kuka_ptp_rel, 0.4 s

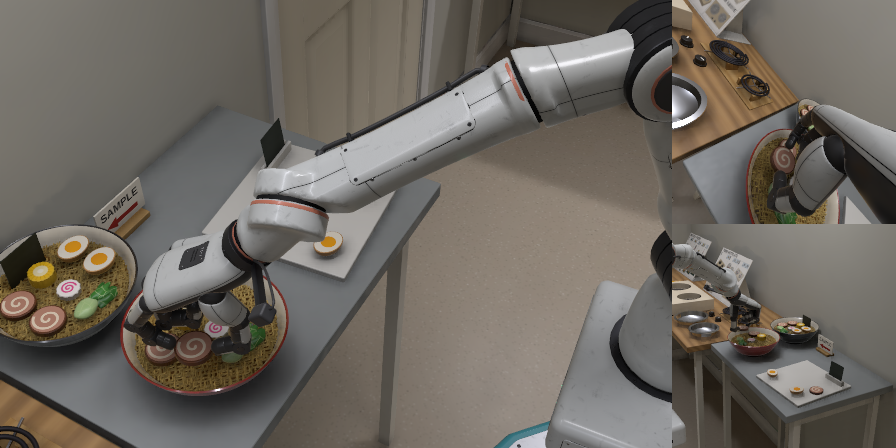R joints -31 18 101 -26 29 18, 637 336 93, 2 -1 -100, 94 34 2, 27, tips 23 32 154, 23 100 156, 9 62 94, -14 59 84, -30 58 76. Torso joints 465. Camera 176 836 955, 32 -64 -70, -90 -44 -1

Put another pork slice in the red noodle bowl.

PTP_REL {A1 -0.35, A2 0.31, A3 -0.42, A4 3.93, A5 -0.74, A6 -5.33}
GRIP(12.9)
